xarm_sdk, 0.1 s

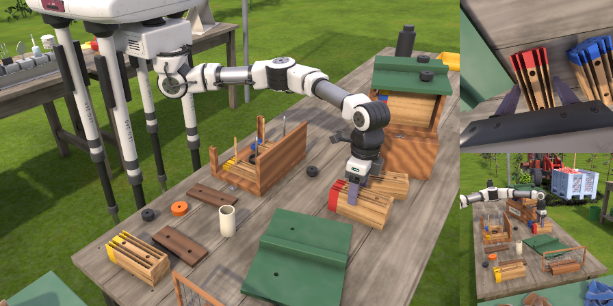R 900 1 69, 0 -1 -100, -5 100 -1, 67. Base. Camera 1127 -766 672, -55 64 -53, 77 63 -5
arm.set_servo_cartesian([899.7, 0.5, 69.5, -179.7, 0.2, -177.1])
arm.set_gripper_position(517)
base.move(0.0, 0.0, 0.0)

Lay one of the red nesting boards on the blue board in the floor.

arm.set_servo_cartesian([899.7, 0.4, 69.7, -179.7, 0.2, -177.1])
arm.set_gripper_position(327)
